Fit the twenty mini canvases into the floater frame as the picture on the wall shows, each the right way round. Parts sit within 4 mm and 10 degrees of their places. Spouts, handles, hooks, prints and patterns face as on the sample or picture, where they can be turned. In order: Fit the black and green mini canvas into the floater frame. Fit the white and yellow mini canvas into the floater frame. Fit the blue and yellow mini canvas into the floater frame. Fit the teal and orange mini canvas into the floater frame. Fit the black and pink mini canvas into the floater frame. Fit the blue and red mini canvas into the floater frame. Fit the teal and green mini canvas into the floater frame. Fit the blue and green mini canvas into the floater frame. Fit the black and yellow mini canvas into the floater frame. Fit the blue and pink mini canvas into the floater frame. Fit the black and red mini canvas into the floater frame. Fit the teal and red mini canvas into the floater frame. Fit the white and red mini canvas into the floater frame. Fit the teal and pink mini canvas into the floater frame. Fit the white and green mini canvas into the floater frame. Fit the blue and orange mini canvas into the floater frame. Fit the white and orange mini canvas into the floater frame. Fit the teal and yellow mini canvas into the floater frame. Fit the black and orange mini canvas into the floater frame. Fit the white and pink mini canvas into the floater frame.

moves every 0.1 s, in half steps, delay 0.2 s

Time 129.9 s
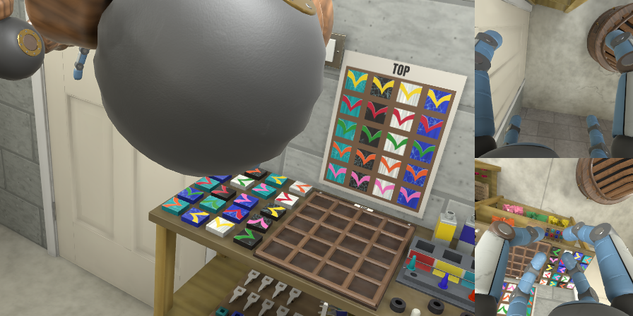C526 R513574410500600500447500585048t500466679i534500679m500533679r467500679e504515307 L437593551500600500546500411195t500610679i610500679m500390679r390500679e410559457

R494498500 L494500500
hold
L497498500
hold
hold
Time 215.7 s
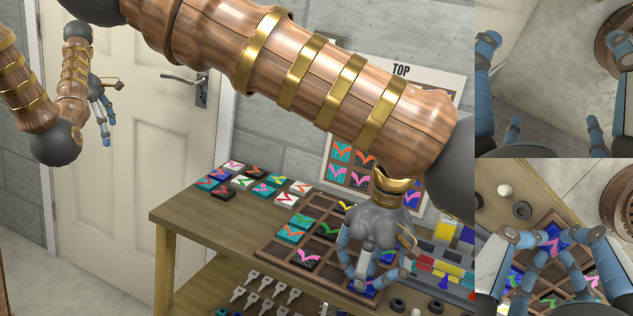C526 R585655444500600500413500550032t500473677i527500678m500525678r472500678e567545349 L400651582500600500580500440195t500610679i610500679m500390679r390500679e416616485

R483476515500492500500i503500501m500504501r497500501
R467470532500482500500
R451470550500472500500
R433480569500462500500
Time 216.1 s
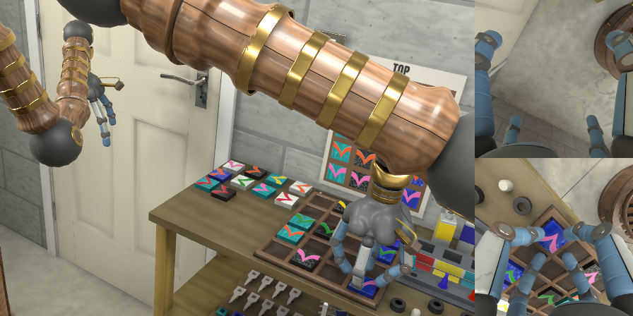C526 R582650447500600500410500543049t500466679i534500679m500534679r466500679e569543351 L400651582500600500580500440195t500610679i610500679m500390679r390500679e416616485

R422490583500456500500e527500585
R417496589500452500500e527498597
R415498588500452500500
R415498588500452500500
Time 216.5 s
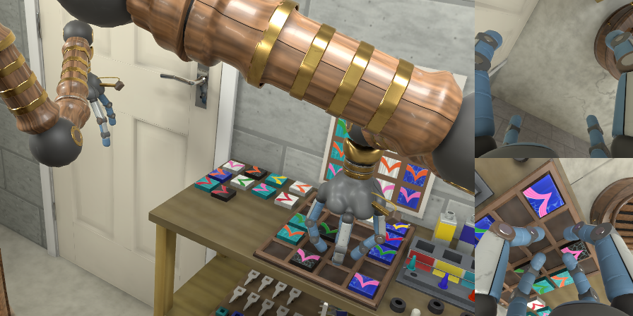C526 R568648462500600500401500517049t500466679i534500679m500534679r466500679e574542367 L400651582500600500580500440195t500610679i610500679m500390679r390500679e416616485

R415498588500452500500
R415498588501452501500
R415498588501452501500e499502612
R415498588503452500500e492502616
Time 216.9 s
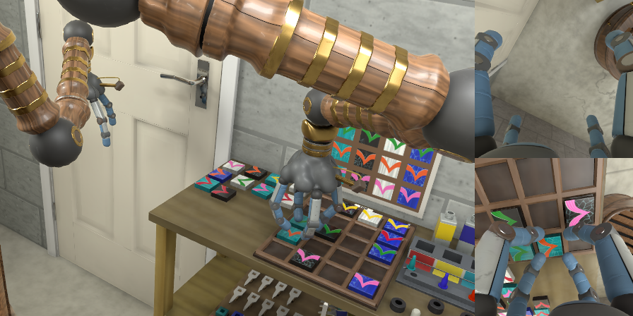C526 R550648482500600499402500480049t500466679i534500679m500534679r466500679e577544390 L400651582500600500580500440195t500610679i610500679m500390679r390500679e416616485

R415498588501452499500e485502618
R416498586500452500500e478504617
R416498586501452501500e471502616
R415504588501452501500
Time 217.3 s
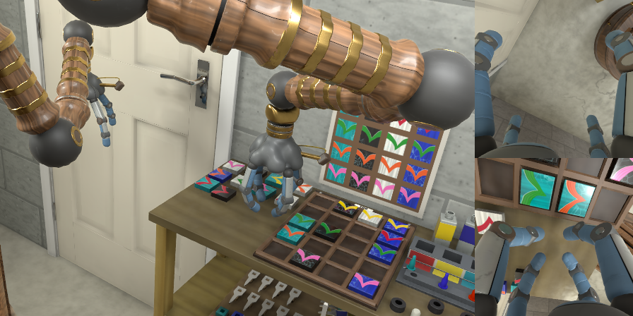C526 R530648504500600499418500442049t500466679i534500679m500534679r466500679e574543416 L400651582500600500580500440195t500610679i610500679m500390679r390500679e415616485

R419510586503454500500
R433522569503462500500
R451530550501470499500
R470528529500482500500
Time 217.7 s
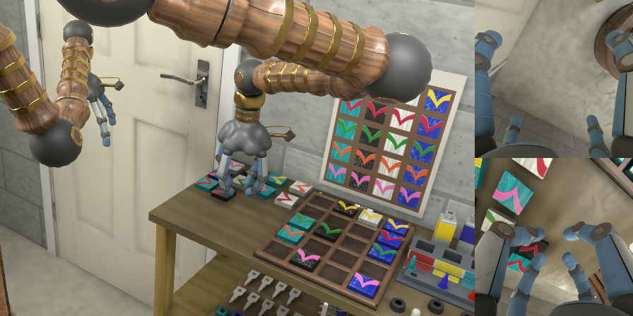C526 R515650521500600499440500420049t500466679i534500679m500534679r466500679e566546439 L400651582500600500580500440195t500610679i610500679m500390679r390500679e415616485

R485518513501492501500
R496508502
hold
hold
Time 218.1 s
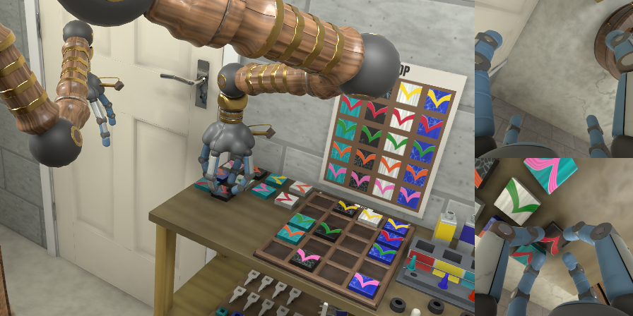C526 R509656527500600499450499413049t500466679i534500679m500534679r466500679e562548445 L400651582500600500580500440195t500610679i610500679m500390679r390500679e415616485

hold
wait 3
R501500499
hold
R500498497
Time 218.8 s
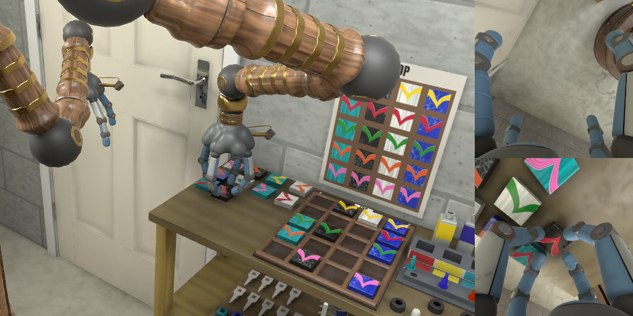C526 R509656527500600500450500413049t500466679i534500679m500534679r466500679e562548444 L400651582500600500580500440195t500610679i610500679m500390679r390500679e416616485

hold
hold
R499506499t500505500i495500500m500495500r505500500
R499512499e495504506
R500510497t500505500i494500500m500494500r505500500e497502503
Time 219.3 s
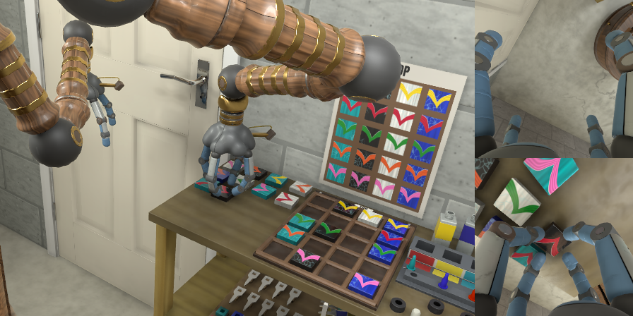C526 R510656527500600500450500413049t500466679i534500679m500534679r466500679e562549444 L400651582500600500580500440195t500610679i610500679m500390679r390500679e416616485

Rt500505500i494500500m500494500r505500500
Rt500503499i495500498m500495498r504500498
Rt500504497i492500496m500493496r508500496
Rt500506498i490500496m500491496r510500496
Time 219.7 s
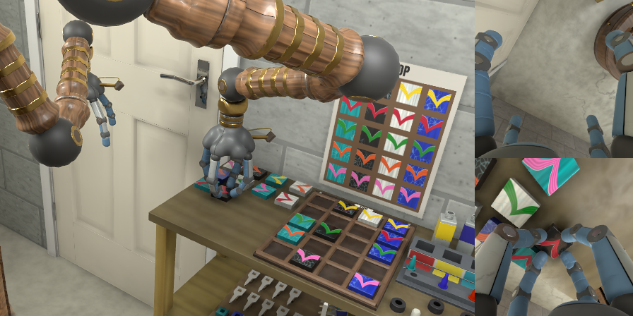C526 R510657527500600500450500413037t500472679i529500680m500529680r470500680e562549445 L400651582500600500580500440195t500610679i610500679m500390679r390500679e415616485

R499502499t500506498i491500496m500491496r510500496
R499496499i490500496m500490496r511500496
R501488499t500506497i488500495m500489495r513500495
R506474497500504500500t500507497i487500494m500488495r514500494
R515462492500510500500t500508496i486500493m500487494r515500493
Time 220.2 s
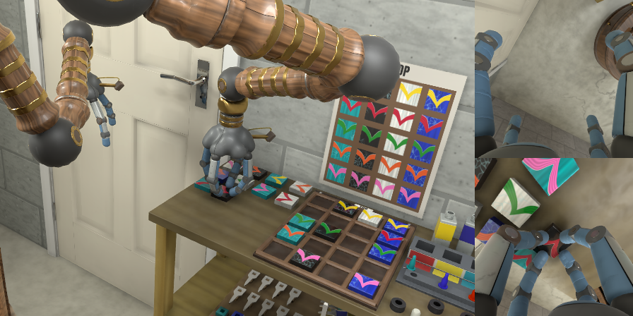C526 R510656526500600500450500413032t500475678i526500679m500526678r472500679e562548444 L400651582500600500580500440195t500610679i610500679m500390679r390500679e416616485

R535460486500524500500t500509496i485500493m500486493r516500493
R557464480500536500500t500510495i484500492m500485492r517500492
R578472475500548500500i483500491m500484492r518500491e528488447
R594480467500558500500e529492437
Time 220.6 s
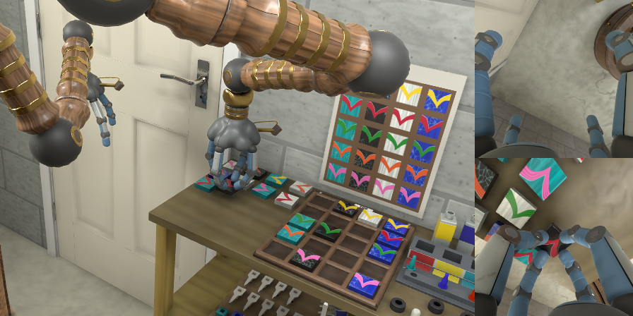C526 R516649525500600500439500421031t500475678i526500679m500525678r472500679e566545438 L400651582500600500580500440195t500610679i610500679m500390679r390500679e415616485

R601490466500564500500i483500492m500485492e526500434
R601496466500564500500i484500492r517500492e519508439
R599498467500564500500t500509495e515508443
R599498467499564499500m500486493
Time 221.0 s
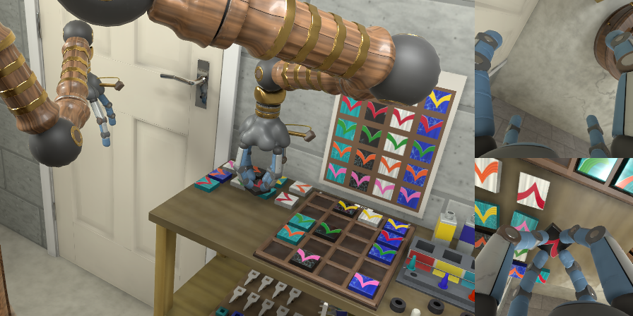C526 R539646517500600500408500460031t500475678i526500679m500525678r472500679e572544423 L400651582500600500580500440195t500610679i610500679m500390679r390500679e416616485

R599500467499564499500
R599500467500562497500
R599502467501562499500e504510460
R595506469500562500500t500510495m500485492e502510469
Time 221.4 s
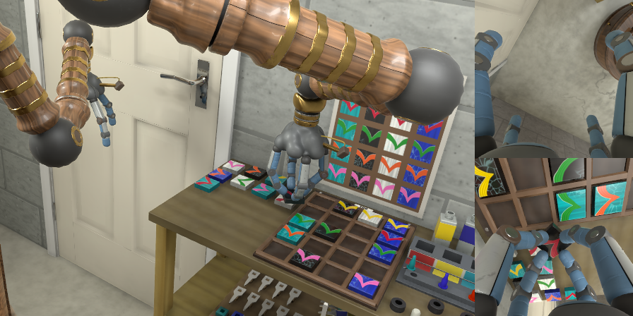C526 R559646511500600500400500502031t500474678i526500679m500525678r472500679e575546410 L400651582500600500580500440195t500610679i610500679m500390679r390500679e416616485

R580516473499552499500e498514479
R557524480500538497500e495518490
R534524488500522497500e496514499
R514518494501510499500
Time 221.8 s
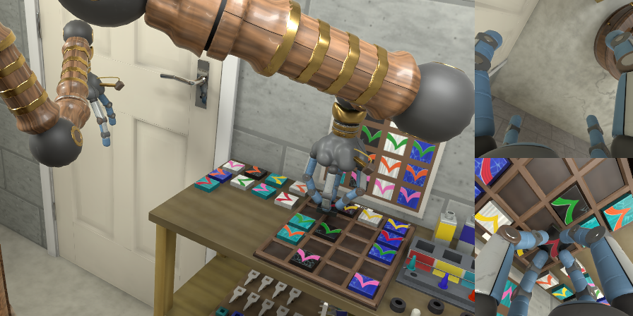C526 R578649504499600500410500543031t500475678i526500679m500525678r472500679e575549404 L400651582500600500580500440195t500610679i610500679m500390679r390500679e415616485

R504508498
hold
R497496500499500499500
hold
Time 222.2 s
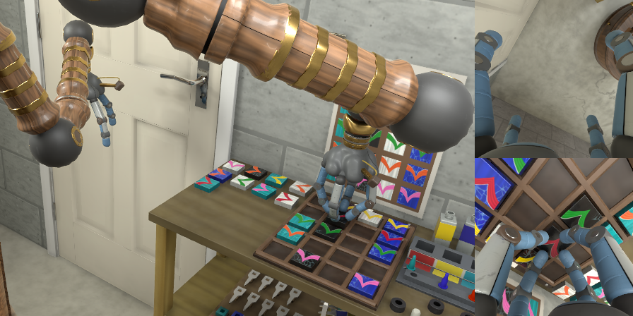C526 R582653503500600500413500550031t500475678i526500679m500525678r472500679e574550403 L400651582500600500580500440195t500610679i610500679m500390679r390500679e415616485

hold
hold
hold
R494498500
hold
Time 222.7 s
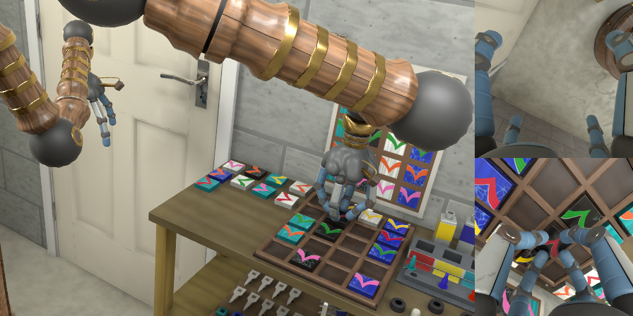C526 R582653503500600500413500550031t500475678i526500679m500525678r472500679e574550404 L400651582500600500580500440195t500610679i610500679m500390679r390500679e416616485

R496496502
R497496500
hold
hold
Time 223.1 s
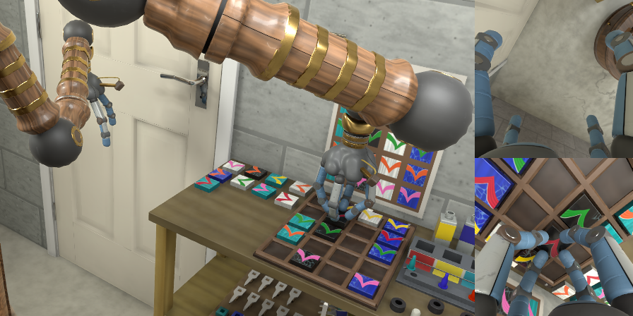C526 R581652503500600500413500550031t500475678i526500679m500525678r472500679e574550404 L400651582500600500580500440195t500610679i610500679m500390679r390500679e415616485

R497502500500502500500
R497508500500504500500
R496508499
R496506499
hold
